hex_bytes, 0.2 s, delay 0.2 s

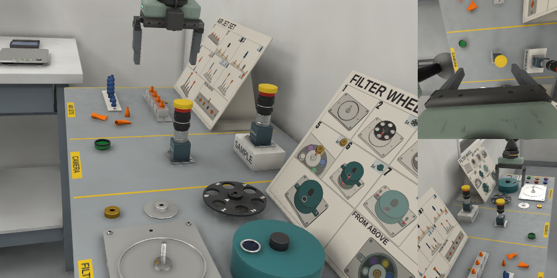R -74 192 879, -6 98 19, 94 0 33, 110. Camera 1292, 4 39 92, 100 -9 0

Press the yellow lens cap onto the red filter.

8077FD805800800800000
